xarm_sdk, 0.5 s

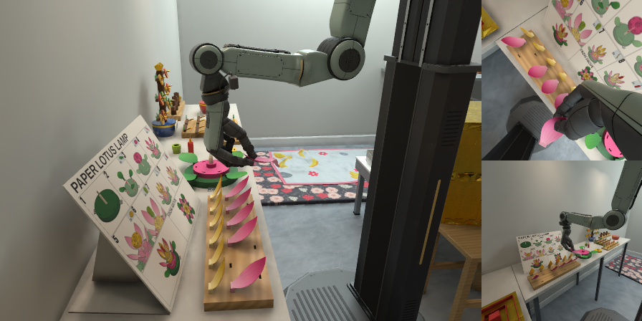R 389 52 175, -75 -4 -66, 65 13 -75, 0, tips 20 48 148, 30 64 150, 9 64 150, -14 51 68. Base. Camera 572 877 517, -18 -91 -38, -98 20 0
arm.set_servo_cartesian([388.6, 51.6, 174.7, -131.2, -4.3, 96.8])
arm.set_gripper_position(0)
arm.move_thumb(19.7, 48.1, 148.4)
arm.move_index(30.5, 63.8, 150.1)
arm.move_middle(8.6, 64.3, 149.6)
arm.move_ring(-13.9, 51.5, 67.6)
base.move(0.0, 0.0, 0.0)

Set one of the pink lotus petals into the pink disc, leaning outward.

arm.set_servo_cartesian([380.9, 8.8, 176.2, -131.1, 2.6, 67.4])
arm.move_thumb(20.6, 55.8, 145.9)
arm.move_index(29.5, 59.6, 148.0)
arm.move_middle(8.2, 60.6, 147.9)
arm.move_ring(-14.1, 50.7, 68.3)
base.move(-0.1, 0.0, 0.0)
